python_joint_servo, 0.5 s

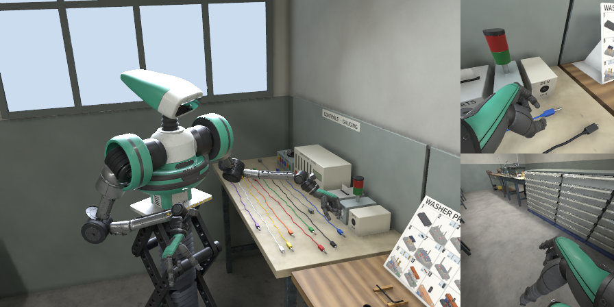R joints -29 18 -36 140 -56 -100 129, 277 -196 91, 60 0 -80, -1 -100 -1, 72, tips 15 -12 123, 15 106 124, 6 43 74, -10 40 66, -22 39 60. L joints -22 34 31 102 43 -44 47, 418 524 62, 47 -35 -81, -60 -80 0, 14, tips 15 -26 125, 15 -67 125, 6 -44 74, -10 -40 66, -22 -39 60. Torso joints 362. Base. Camera 1170 -859 850, -67 68 -30, 72 69 -5
right.servo_j([-0.501, 0.306, -0.627, 2.446, -0.974, -1.744, 2.251])
right.gripper.move(0.072)
right.move_thumb(0.015, -0.012, 0.123)
right.move_index(0.015, 0.106, 0.124)
right.move_middle(0.006, 0.043, 0.074)
right.move_ring(-0.010, 0.040, 0.066)
right.move_little(-0.022, 0.039, 0.060)
left.servo_j([-0.389, 0.594, 0.536, 1.772, 0.745, -0.771, 0.822])
left.gripper.move(0.014)
left.move_thumb(0.015, -0.026, 0.125)
left.move_index(0.015, -0.067, 0.125)
left.move_middle(0.006, -0.044, 0.074)
left.move_ring(-0.010, -0.040, 0.066)
left.move_little(-0.022, -0.039, 0.060)
torso.move(0.362)
base.move(0.000, 0.000, 0.000)

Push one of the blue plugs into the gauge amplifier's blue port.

right.gripper.move(0.071)
right.move_index(0.016, 0.106, 0.124)
right.move_little(-0.021, 0.039, 0.060)
left.servo_j([-0.339, 0.599, 0.490, 1.693, 0.737, -0.731, 0.801])
left.move_index(0.015, -0.067, 0.126)
left.move_middle(0.006, -0.043, 0.073)
left.move_little(-0.021, -0.039, 0.060)
